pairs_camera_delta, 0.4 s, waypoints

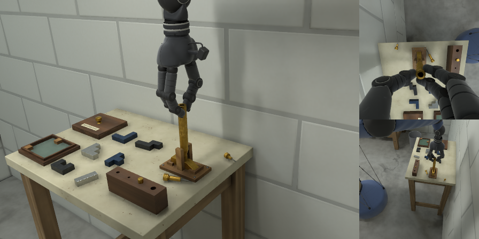R 5 -34 887, 6 91 41, -70 33 -63, 5, tips 0 -17 175, 15 18 178, -15 4 175. Camera 509, -7 -91 -40

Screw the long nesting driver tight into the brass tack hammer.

position x=+0 y=+2 z=-3 rotation rx=+2.8 ry=+41.7 rz=+18.5 grip=-5 thumb thumb_x=+0 thumb_y=+15 thumb_z=-6 index index_x=+0 index_y=-15 index_z=-6 middle middle_x=+0 middle_y=-3 middle_z=-2
